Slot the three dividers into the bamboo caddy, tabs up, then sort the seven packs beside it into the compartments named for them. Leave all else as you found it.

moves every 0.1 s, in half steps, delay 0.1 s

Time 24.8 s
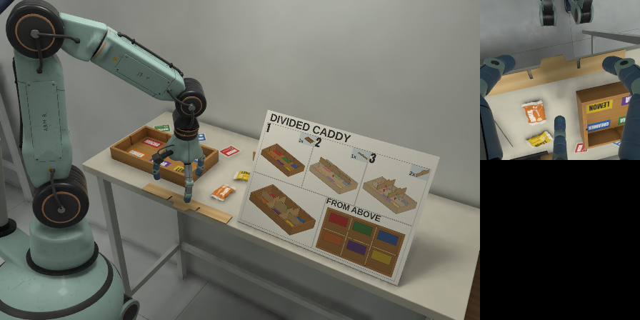C533 R462677495483598505471490595112t500434647i554531646m445531647e402568474

R501498489508526527500t500507500i489494500m510494500
R500500488508526527500t500508500i490494500m510494500
R498502487508526527500t500509500i490494500m510494500
R499502486508526527500t500509500i490494500m510494500
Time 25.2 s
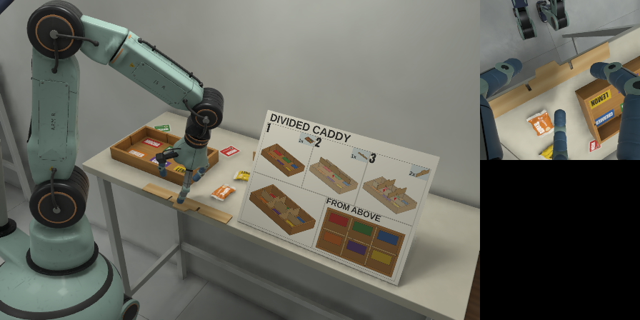C533 R462676493466592516493480598087t500442647i541524647m458524647e412570477

R499502486509526525500t500509500i490494500m510494500
R497504485508526527500t500510500i490494500m511494500
R498506483508524527500t500512500i490494500m511494500
R498506483508526527500t500512500i490494500m511494500
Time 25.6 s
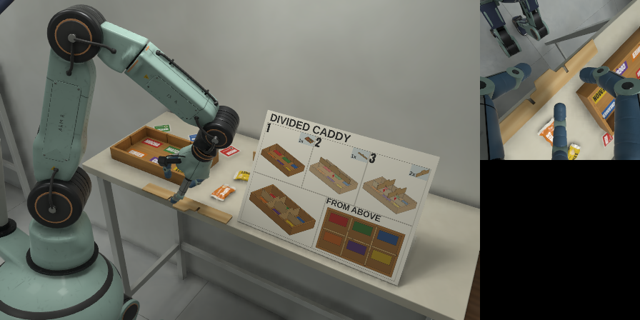C533 R461676490451581532520475595058t500456647i528516647m471517647e425573476

R498508483506526526500t500512500i490495500m510494500
R498508483506526526500t500513500i495497500m505497500
R498510483509526525500t500513500i496498500m504498500
R498512483509526525500t500502499i497498499m504498499
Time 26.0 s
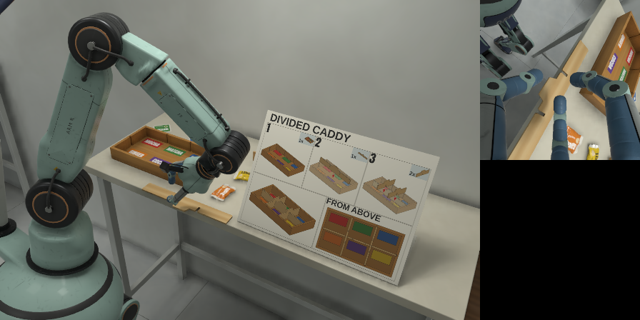C533 R460677488445570545540476588034t500470647i519511647m481511647e432575474

R498514483508526527500t500507497i488493495m512493495
R498514483506526526500t500504499i496498498m504498498
R497516485506526526500t500512496i489494494m510494494
R497518485508526527500t500516493i484491490m516491490
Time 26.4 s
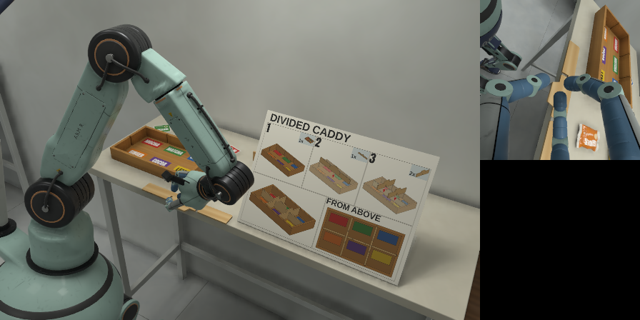C533 R460680484443556560561481577016t500479645i511507644m489507644e443579468

R499518486508526527500t500498501i503502502m497502502
R498518487507526524500t500493505i511507506m489507506
R497520489507526524500t500492505
R499522490507526524500
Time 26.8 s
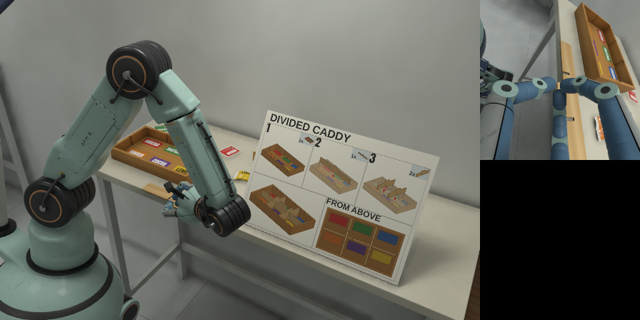C533 R459683481447539575580492560017t500481646i513508645m487507645e455587459

R500522491507526524500
R500522491507528524500
R498522492508528527500
R498520495508526527500
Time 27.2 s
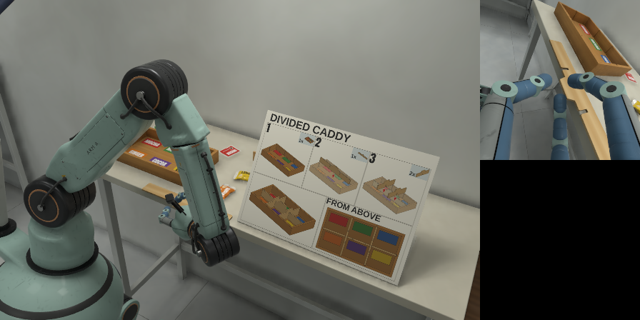C533 R460687480456527586589504545024t500480647i517510647m483510647e460592453

R499520497507526524500
R498520499507528524500
R498520499507528524500
R499518502507528524500
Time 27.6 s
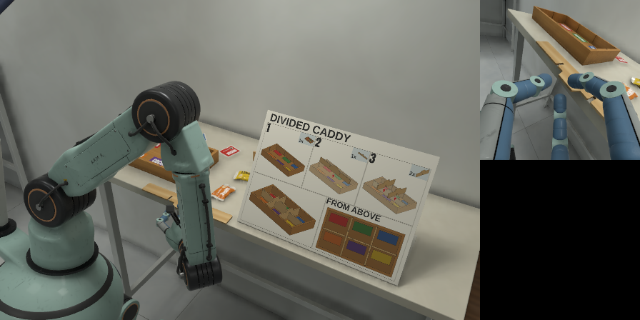C533 R460691480470515594594519527024t500480647i517510647m483510647e466600444

R500516504507526524500
R499514506509526525500
R500512509507528524500
R499510511507526524500
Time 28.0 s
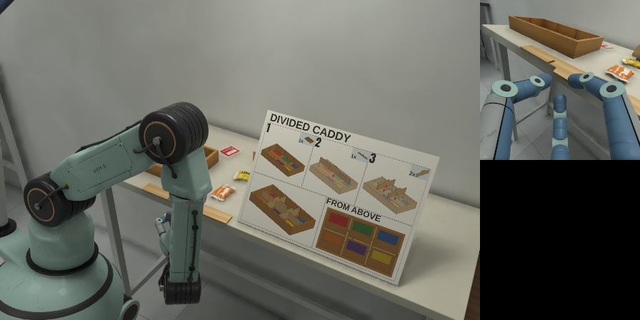C533 R460695481491504599592538507024t500480647i517510647m483510647e471608435

R499508511505522519500
R500504509504516514500
R499502506
hold
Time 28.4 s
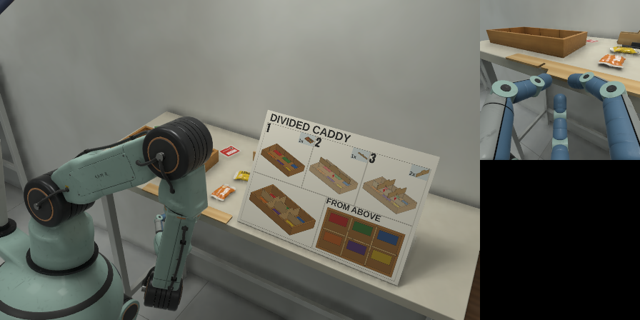C533 R461696483505500600586550496024t500480647i517510647m483510647e472612433

hold
hold
R500500509
R501500519
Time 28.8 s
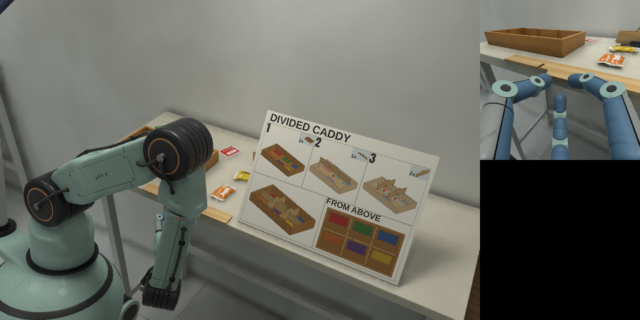C533 R461696484505500600586550496024t500480647i517510647m483510647e472612433

R502500522
R502498522
R500498521
R500500521
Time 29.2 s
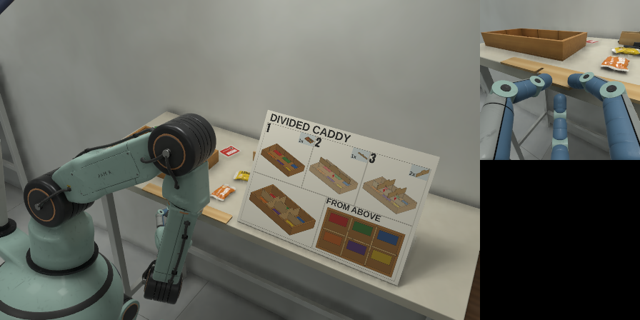C533 R461696488505500600586550496024t500480647i517510647m483510647e474611438

R502500522
R503500520
R499500513
hold
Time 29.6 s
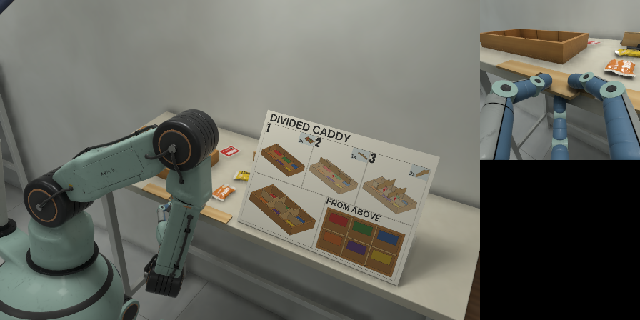C533 R461696492505500600586550496023t500480647i517510647m483509646e475612441

hold
Rt500505500i496497500m503499501
hold
Rt500505500i496497500m504498501
Rt500505500i495497500m505498500
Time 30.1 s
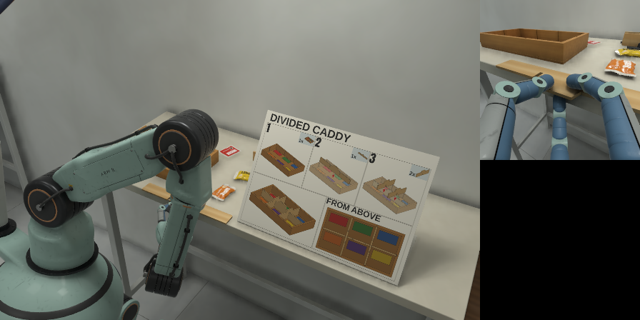C533 R461696492505500600586550496018t500484647i515508647m484508647e475612441

Rt500505500i495497500m506498500
Rt500505500i495497500m506499500
Rt500505500i494497500m506499500
Rt500500499i494497499m502501499
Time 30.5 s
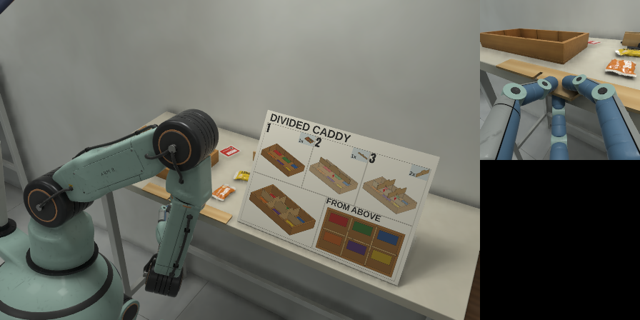C533 R461696492505500600586550496008t500489647i510505647m488505647e475612441

Rt500504498i494498497m507498497
Rt500512493i485493489m518492489
Rt500520489i477489483m526487482
Rt500520488i476489481m529486479
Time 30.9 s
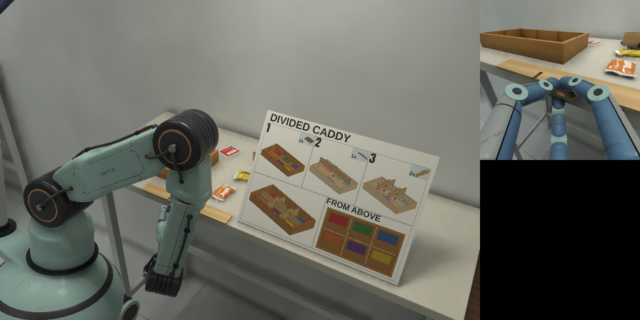C533 R461696492505500600586550496003t500491646i507502646m488504647e475612441

Ri476488481m528486480
R502496501
R502492501m527486480
R502484501
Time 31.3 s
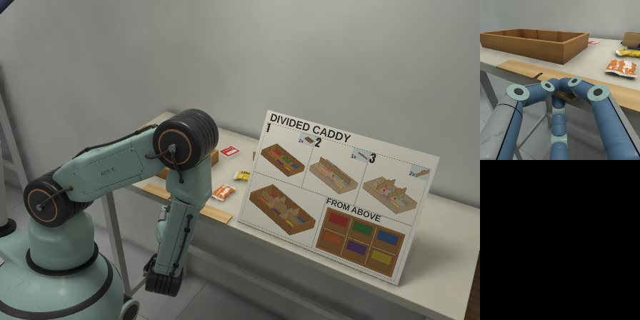C533 R461696492505500600586550496000t500493646i506502645m489504646e475611441

R502482501
R500488500
Rt500519488
hold
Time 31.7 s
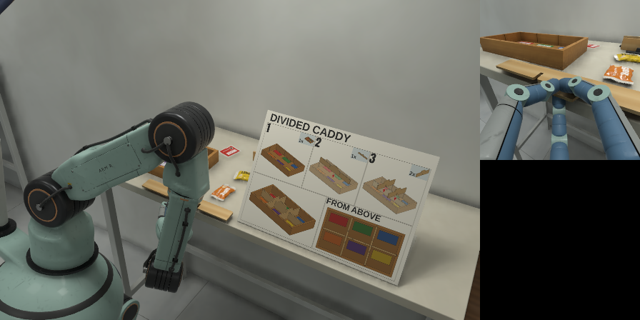C533 R461692492505500600586550496000t500493645i506502645m489504646e472608442

hold
R501486503492496507500
R502472505485492515500
R500462512479488518500
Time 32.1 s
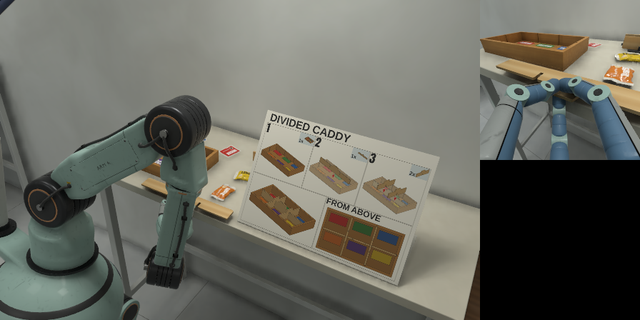C533 R461691493503504600585553495000t500493645i506502645m489505646e471605444

R500458516476486519500
R498456524472486517500
R496454528471486516500
R492456530472486514500
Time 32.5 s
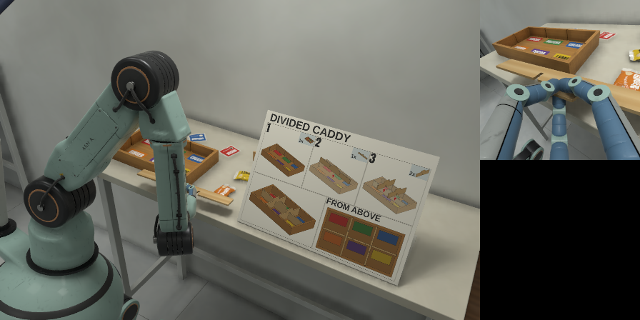C533 R460681497489525596577563492000t500493645i506502645m489505646e450583460

R490456534470486513500
R488456539469488510500
R483458543469490510500
R479460546468492512500
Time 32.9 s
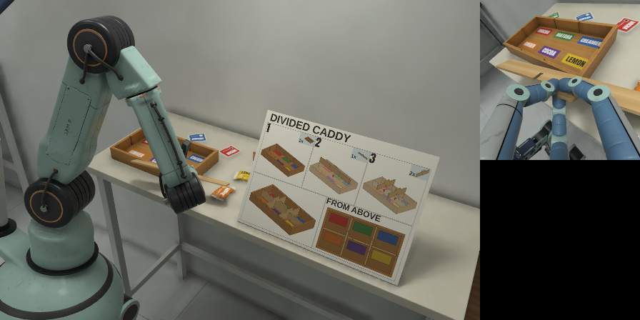C533 R457673505478545586572567483000t500493645i506502645m489505646e427573472

R477462549467492514500
R475466553469492515500
R474472554471494516500
R475476557471494516500
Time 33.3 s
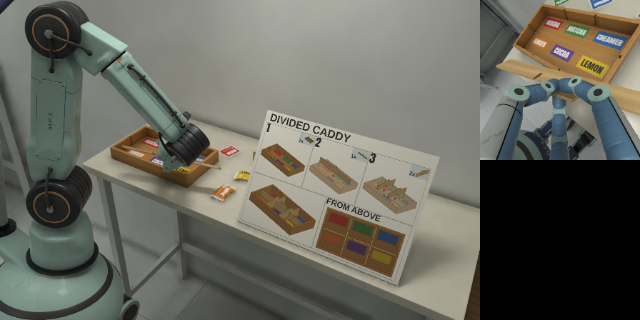C533 R451666516467562571566569471000t500493645i506502645m490505646e408569476

R473480561471496516500
R477486563471498516500
R480492564471500516500
R485498565469504515500
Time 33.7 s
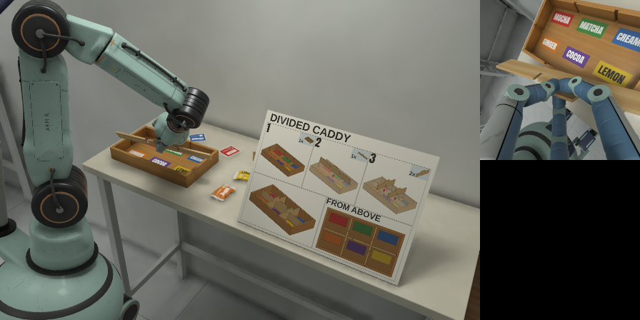C533 R446663529458572555559568456000t500493645i506502645m490505646e404568474

R487502564467506514500
R489506560468510512500
R493510558469514510500
R498514554471516507500
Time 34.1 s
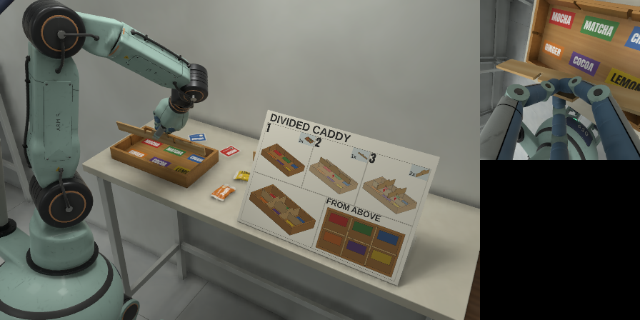C533 R443664541454579540551560439000t500493645i506502645m490505646e408569476

R499518547472518505500
R501520539473520503500
R502522533474520502500
R503526527478512502500
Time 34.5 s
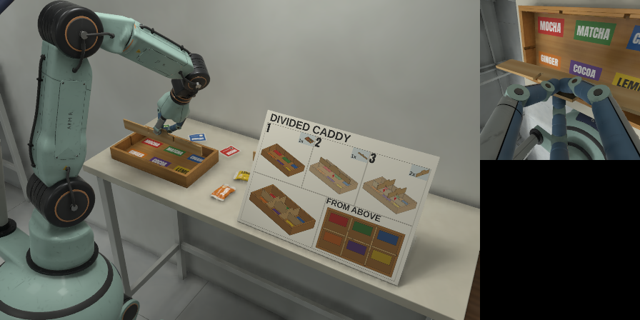C533 R443669551456586527539545419000t500493645i506502645m490505646e416572483

R503528520485504503500
R501518510493500501500
R499506502498500499500
R499500497
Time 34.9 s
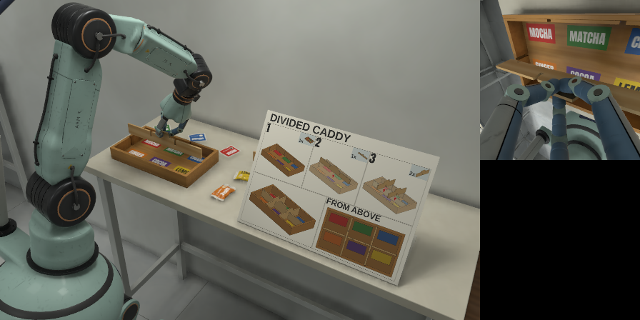C533 R444673553456587521537539416000t500493645i506502645m490505646e419574487

hold
hold
hold
R500502500501500503500
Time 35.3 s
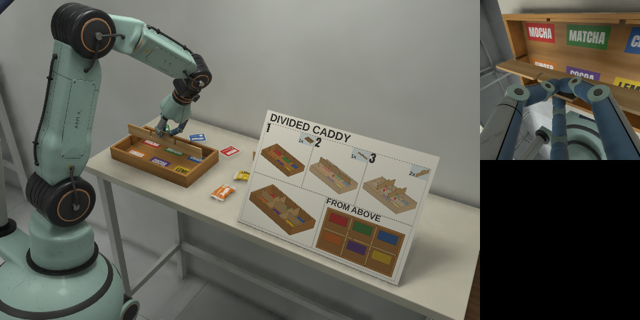C533 R444673553456587521537539416000t500493645i506502645m490505646e419574487

R500504500502500505500
R500508500
R500510500
R500508500
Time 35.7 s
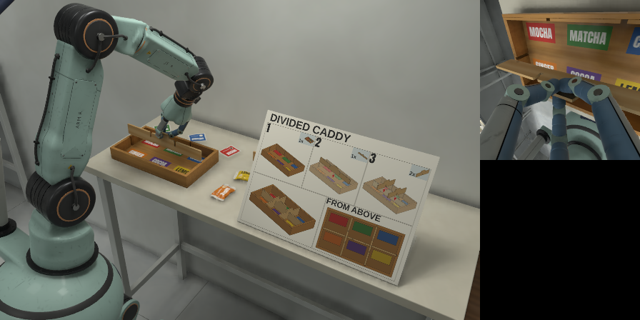C533 R444674553454586522536540416000t500493645i506502645m490505646e420574488

R500506500
R501506498
R499506497
R501506498498500499500
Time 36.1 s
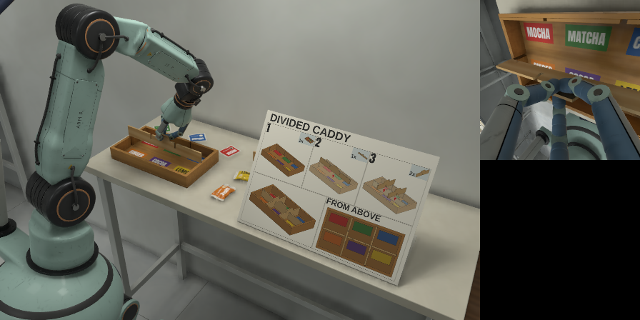C533 R444676553454586522536540416000t500493645i506502645m490505646e421574489

R505506498
R504506500
R502504501499500497500
R500504500
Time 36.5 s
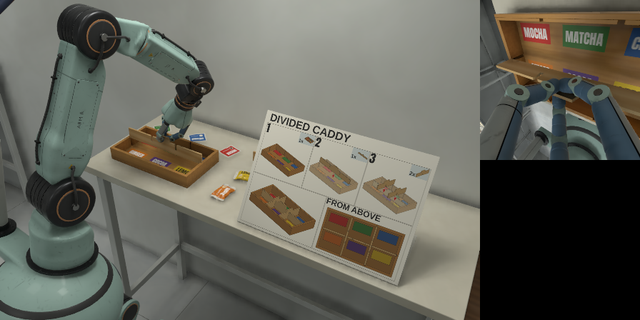C533 R444677553455587521536540416000t500493645i506502645m489504646e421575489

R499504497
R498506499498500499500
R500506500
hold
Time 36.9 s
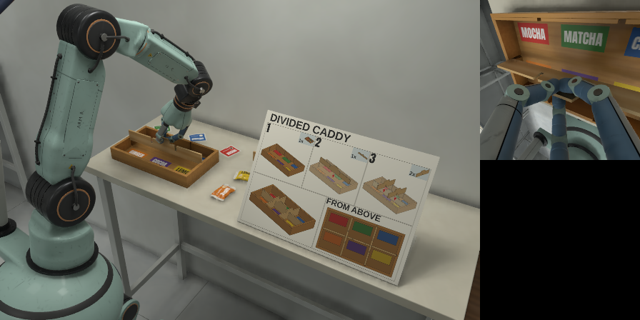C533 R444678553456587520537538415000t500493645i506502645m490505646e421575489

hold
R500500500
hold
R500502500
R499506502
R499514502
R500520500
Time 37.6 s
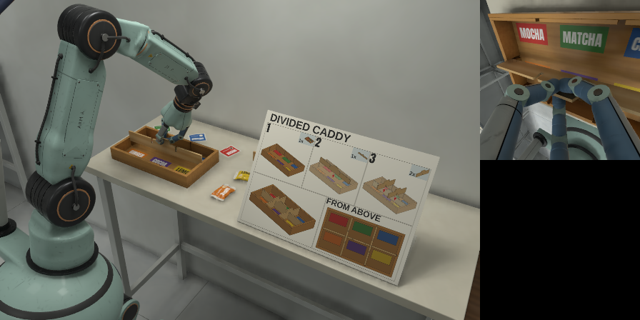C533 R444680553456587520537538415000t500493645i506502645m490505646e422575490

R500522500
R500520500
R500516500
R500510500
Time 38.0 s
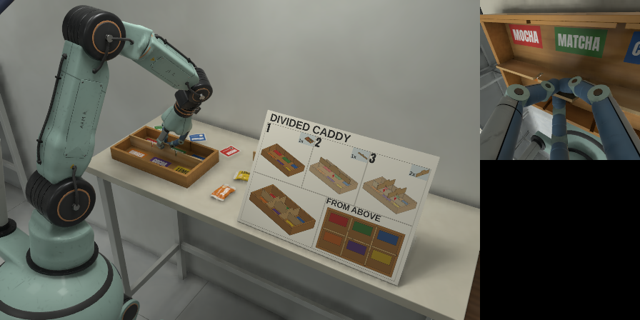C533 R444684553456587520537538415000t500493645i506502645m490505646e423576492

hold
hold
Rt500514491i481490486m521489486
Rt500505497i493497496m508496496
Rt500499500i501500500m499500500
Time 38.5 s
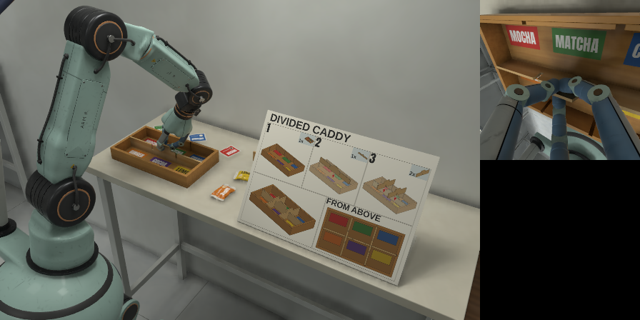C533 R444685553456587520537538415001t500493645i506502645m489505646e424576492

Rt500497500i503502500m498501500
Rt500495500i504502500m496502500
Rt500490500i509506500m493505499
Rt500490501i508506501m493505500
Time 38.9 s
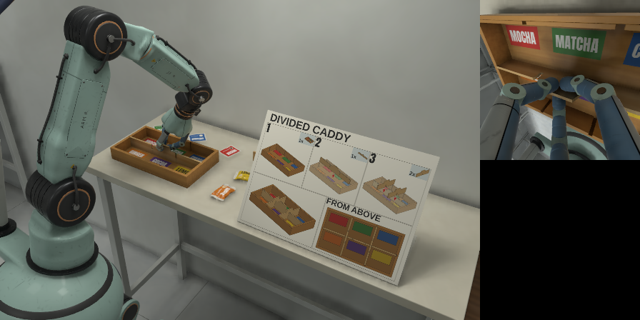C533 R444685553456587520537538415012t500486646i511505646m485507647e424576492

Rt500494501m498503500
hold
hold
R500498500i501501500
R500484500501498498500
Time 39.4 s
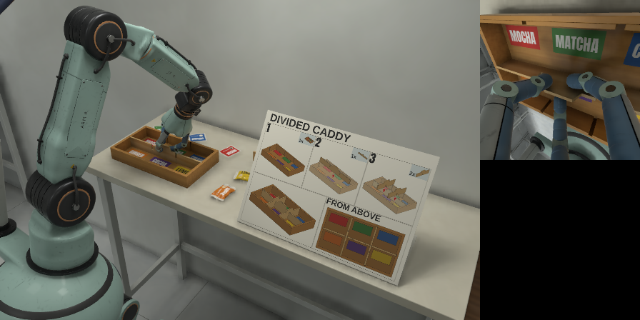C533 R444685553456587520537538415023t500480647i516509646m482510647e424576492

R503468499500494496500
R517464498500484491500
R535466499501474487500
R557472500501470487500
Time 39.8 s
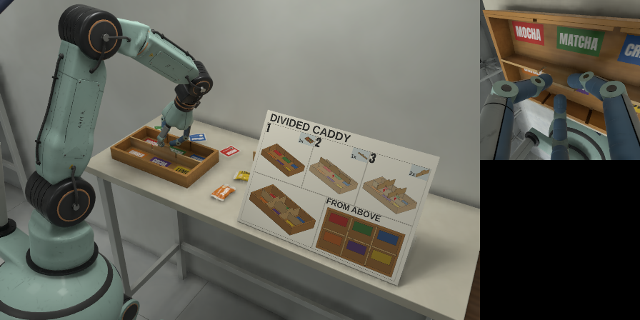C533 R448678553460590516549536420024t500480647i517510646m483510647e422575490

R574476498501470487500
R590480495502470485500
R597486495502472485500
R602490493501474487500
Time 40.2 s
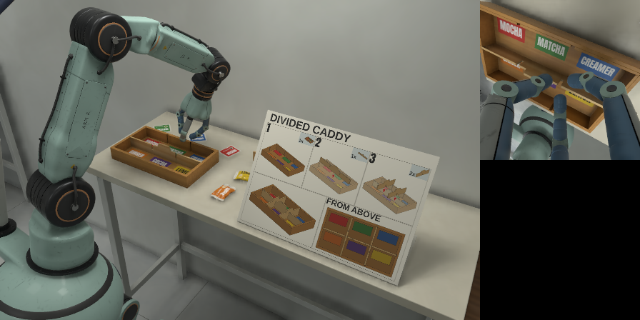C533 R466673552466594509568531434024t500480647i517510646m483510647e428579494

R604490494501476487500
R601492495501476487500
R603496496501476487500
R601498495501478487500
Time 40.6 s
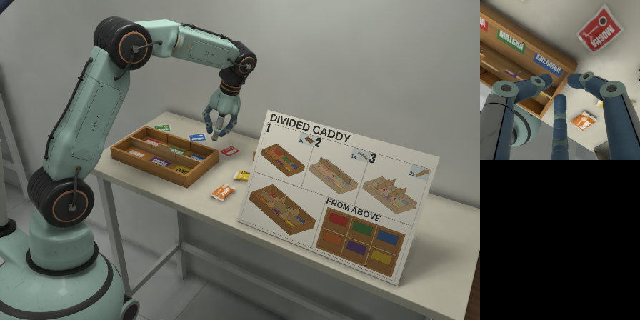C533 R489671550474596504582524448024t500480647i517510646m483510647e439586499

R601498495501478487500
R602500493501476487500
R602502493502476485500
R603504496502474485500
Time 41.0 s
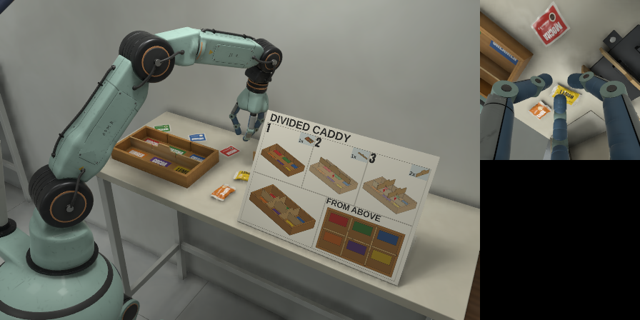C533 R509671549481598501591518461024t500480647i517510646m483510647e447593502

R597506495502472485500
R585508495503470483500
R568508497503470483500
R547510499503472483500
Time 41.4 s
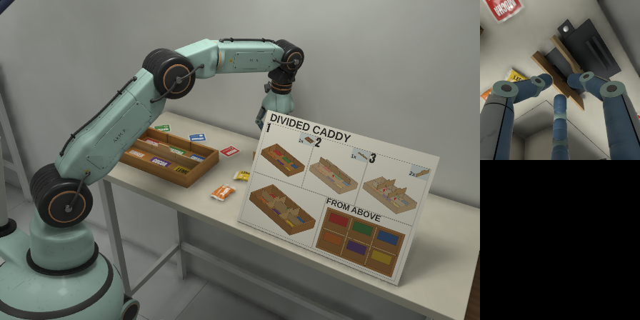C533 R531672548493600500599506485024t500480647i517510646m483510647e460606504

R528512499502476485500
R512506500500486491500
hold
hold
